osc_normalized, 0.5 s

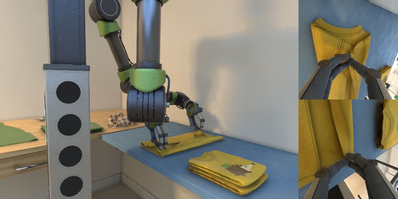R 257 -20 834, 6 -52 -85, 10 -84 53, 0, tips 0 -7 145, 12 4 147, -12 5 147. L 576 84 846, 5 -52 -85, 8 -85 52, 0, tips 0 6 145, 12 -6 147, -12 -4 147. Base. Camera -178 -701 1133, 48 87 -12, 88 -48 2

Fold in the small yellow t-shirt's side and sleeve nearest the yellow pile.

[0.001, 0.004, -0.009, -0.009, -0.008, 0.000, 1.00, 0.000, 0.000, 0.000, 0.000, 0.000, 0.000, 0.000, 0.000, 0.000, -0.001, 0.004, -0.035, -0.022, 0.004, -0.002, 1.00, 0.000, 0.000, 0.000, 0.000, 0.000, 0.000, 0.000, 0.000, 0.000, 0.000, 0.000, 0.000]
